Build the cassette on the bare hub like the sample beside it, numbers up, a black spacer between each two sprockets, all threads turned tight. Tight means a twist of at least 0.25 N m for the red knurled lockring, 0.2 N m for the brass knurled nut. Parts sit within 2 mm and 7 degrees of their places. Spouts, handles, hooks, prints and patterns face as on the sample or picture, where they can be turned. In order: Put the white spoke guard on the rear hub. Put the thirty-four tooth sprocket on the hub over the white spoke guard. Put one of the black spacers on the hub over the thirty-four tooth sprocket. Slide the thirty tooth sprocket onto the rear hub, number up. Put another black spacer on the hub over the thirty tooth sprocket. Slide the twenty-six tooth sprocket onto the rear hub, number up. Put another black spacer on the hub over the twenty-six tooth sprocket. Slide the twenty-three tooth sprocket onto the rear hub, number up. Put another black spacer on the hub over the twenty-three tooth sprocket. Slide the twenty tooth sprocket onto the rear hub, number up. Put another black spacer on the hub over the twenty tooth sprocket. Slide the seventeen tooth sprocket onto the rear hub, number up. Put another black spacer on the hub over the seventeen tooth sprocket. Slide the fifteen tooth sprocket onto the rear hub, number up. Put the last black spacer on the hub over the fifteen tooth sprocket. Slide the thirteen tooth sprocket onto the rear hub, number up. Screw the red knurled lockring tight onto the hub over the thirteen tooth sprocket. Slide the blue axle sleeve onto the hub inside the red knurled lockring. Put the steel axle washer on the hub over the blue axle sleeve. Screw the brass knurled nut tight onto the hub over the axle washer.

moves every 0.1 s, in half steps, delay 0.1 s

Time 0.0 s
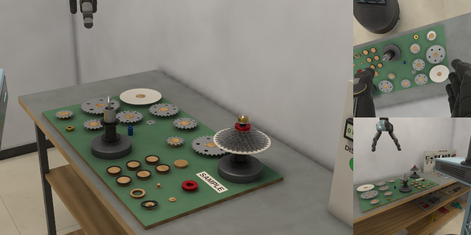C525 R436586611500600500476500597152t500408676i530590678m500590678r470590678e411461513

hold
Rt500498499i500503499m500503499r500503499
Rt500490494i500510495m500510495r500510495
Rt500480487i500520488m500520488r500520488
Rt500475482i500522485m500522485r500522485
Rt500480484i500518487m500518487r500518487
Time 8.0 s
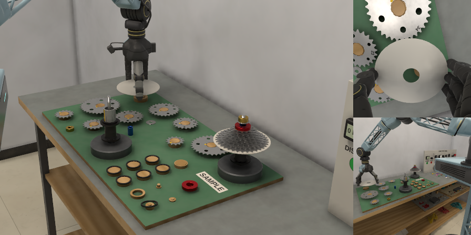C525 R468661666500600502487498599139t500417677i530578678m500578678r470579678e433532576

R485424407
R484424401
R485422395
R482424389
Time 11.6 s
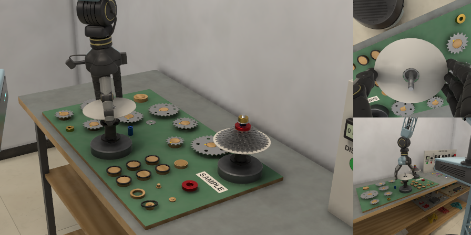C525 R454645581506600501486500599139t500416676i530577678m500578678r470579678e421474534

R500504500500500508500
hold
hold
R500498500
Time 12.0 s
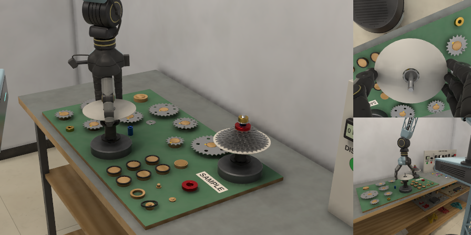C525 R454646581501600501486500599139t500416676i530577678m500578678r470579678e426475532

hold
hold
R500504500
R500510500
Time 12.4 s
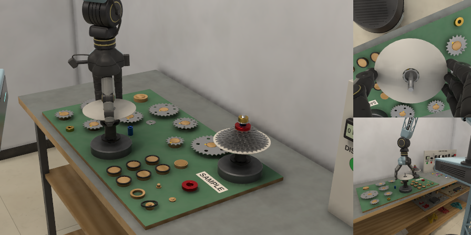C525 R454646581501600501486500599139t500416676i530577678m500578678r470579678e427475532

R500518498
R500524498
R500526498
R500526500
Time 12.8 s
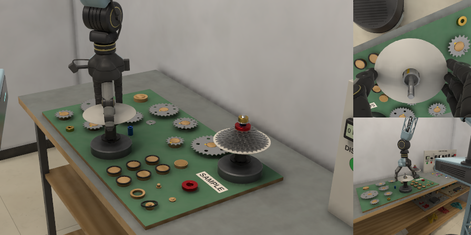C525 R454651581501600501486500599139t500416676i530577678m500578678r470579678e428478535

R500520500
R500514500
R500508500
hold
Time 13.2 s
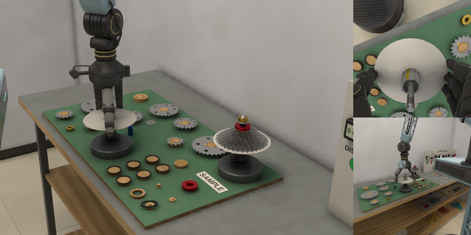C525 R454654581501600501486500599139t500416676i530577678m500578678r470579678e429480537

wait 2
Rt500503500i500498500m500498500r500499500
Rt500501500i500500501m500500501r500500501
Rt500499500i500501500m500501500r500501500
Ri500501500m500501500r500501500
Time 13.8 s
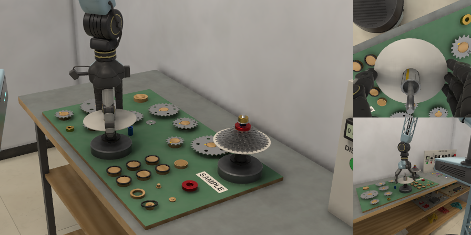C525 R454654581501600501486500599141t500415676i530578678m500579679r470580678e430480538

Rt500499501i500501500m500501500r500501500
Rt500499501i500502500m500502500r500502500
Rt500496500i500505500m500505500r500505500
Rt500495500i500509500m500507500r500507500
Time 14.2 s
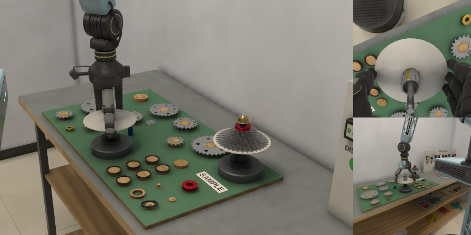C525 R454654581501600501486500599144t500413676i530580678m500581678r470582678e430480538

Rt500494499i500511499m500509499r500508499
Rt500493498i500510498m500509498r500509498
hold
hold
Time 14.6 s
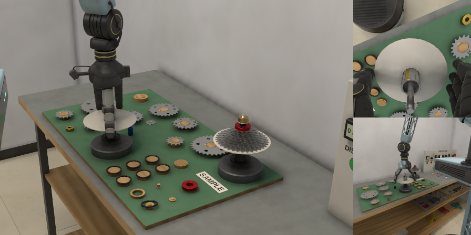C525 R454654581501600501486500599152t500406675i530593677m500592677r470592677e430480538

Rm500502499
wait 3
R500494500
R500482500
R498462502e480478480
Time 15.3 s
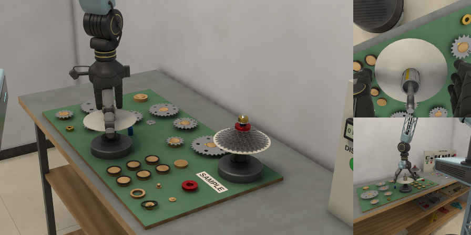C525 R454654581501600501486500599152t500403674i530594676m500595676r470594676e429480537

R498440509e471466467
R493422526e464462462
R489412547e461464467
R482422573500498502500e465480487
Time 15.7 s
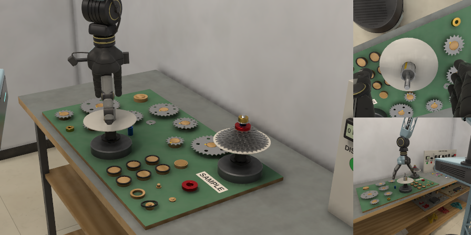C525 R453642583502600501486499599152t500403674i530594676m500595676r470594676e424474531

R475444599e473500516
R472474616498496500500e484522544
R470504622e493540567
R470530622500498500500e498556580
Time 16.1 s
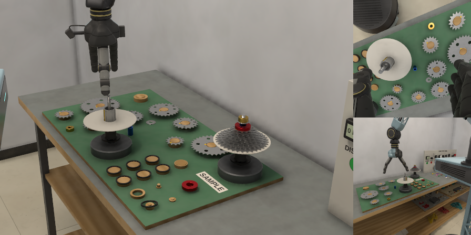C525 R449630602501600501485499599152t500403674i530594676m500595676r470594676e418473533

R470550622502498502500e499568588
R470564624502496502500
R470578624
R471584618502496500500
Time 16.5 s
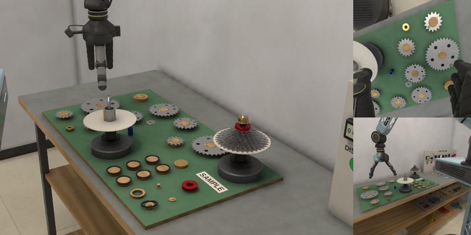C525 R442639628500600500483500599152t500403674i530594676m500595676r470594676e418487551

R474586605
R480578584504498499500
R486564560
R493546536
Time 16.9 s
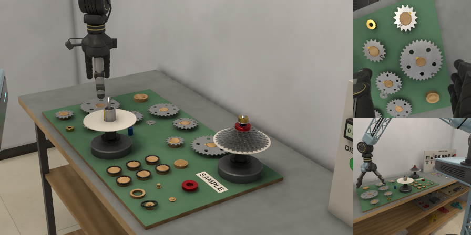C525 R436656651500600499481501598152t500403674i530594676m500595676r470594676e417507569

R499530515
R500518502
hold
hold
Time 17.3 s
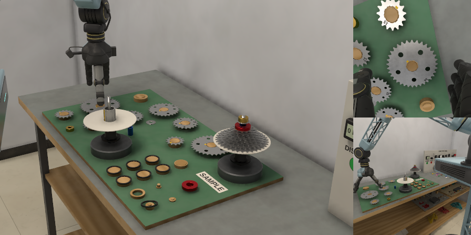C525 R435663655500600500481500598152t500403674i530594676m500595676r470594676e417514574

R502498500
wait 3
Ri500499500m500499500
Rt500502501i500498501m500498501r500499501
Rt500503502i500497502m500497502r500497502
Rt500503502m500497502
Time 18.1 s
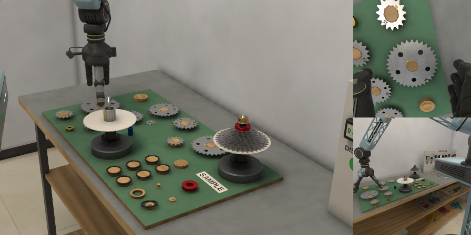C525 R436663655500600501481499598152t500404674i530593677m500593676r470594676e417514573

Ri500498501r500497501
hold
Rt500501500i500499500
hold
R500502500t500502500i500498500m500498500r500498500
R500512498500498500500t500504500i500497500m500497500
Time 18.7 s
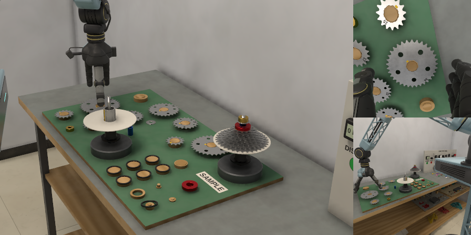C525 R436663655500600501481499598152t500407676i530590678m500591678r470590678e417514573

R500524498t500506502i500497501m500497501r500497501
R498536498502498502500t500500499i500499500m500499500r500499500
R498542500t500501500
R500540500t500509503i500495502m500495502r500495502
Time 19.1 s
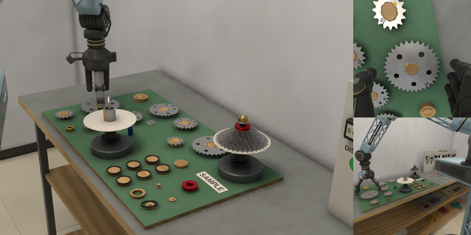C525 R435670655500600502480498598152t500411676i530587679m500587678r470587678e418518575

R500532500t500500499i500500499m500499500r500499500
R500522498t500501500i500499500m500499500r500499500
R500512498t500507502i500497501m500496501r500496501
Rt500499499i500501499m500502499r500501499
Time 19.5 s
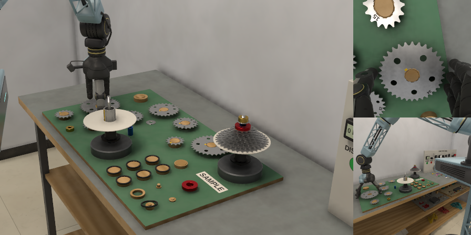C525 R435675656500600502480498598148t500414677i530585679m500585679r470585679e419522577

R500502498t500497498i500501499m500501499
hold
hold
Rt500501500i500499500m500499500r500499500
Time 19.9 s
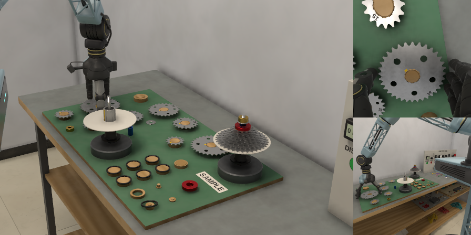C525 R435675655500600502480498598146t500415676i530584678m500584678r470584678e419522577

Rt500505500i500495500m500496500r500495500
Rm500496500
Rt500504500i500496500m500496500r500496500
Rt500503500i500496500m500496500r500496500
Ri500496500m500496500r500496500
Rt500502500i500496500m500496500r500496500
Rt500503500i500496500m500501500r500496500
Rt500498500i500496500r500496500
Ri500496500r500496500
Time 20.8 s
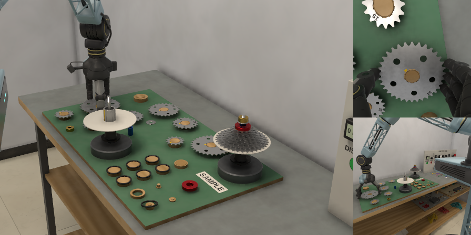C525 R435675655500600502480498598135t500420676i530574678m500579678r470575678e419522577

Ri500496500r500496500
Ri500496500r500501500
Ri500496500
Rt500502500i500501500m500501500r500501500
Rt500506501i500499500m500499500r500497500
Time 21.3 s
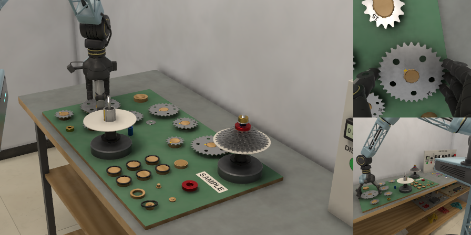C525 R435676655500600502480498598138t500418676i530571678m500580678r470573678e419522577

Rt500508501i500498500m500498500r500496500
hold
Rt500506501i500496501m500498501r500496501
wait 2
R500494500m500498500
R500488500
R502482498
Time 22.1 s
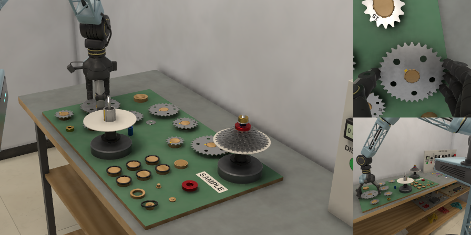C525 R435675655500600502480498598134t500421676i530571678m500578679r470572678e419522577

R502474491
R507454474500504500500
R511434453500508500500
R520416425500512500500
